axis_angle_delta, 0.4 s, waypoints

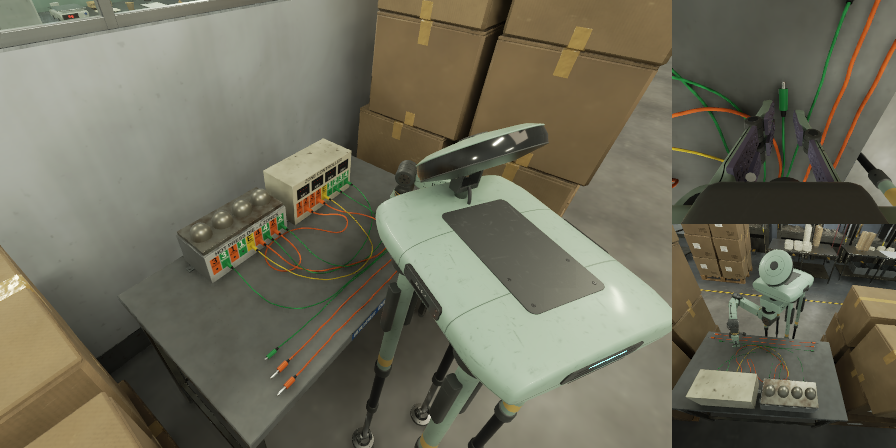R 541 -126 38, 7 -8 -99, -73 -68 0, 24. Base. Camera -331 499 952, 69 -28 -67, -36 -93 3

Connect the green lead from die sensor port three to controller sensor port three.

position: 0.2 -0.1 -1.8; rotation: 0.03 -0.16 0.99 0.6; gripper: 0.0
base: 0.0 0.0 0.0
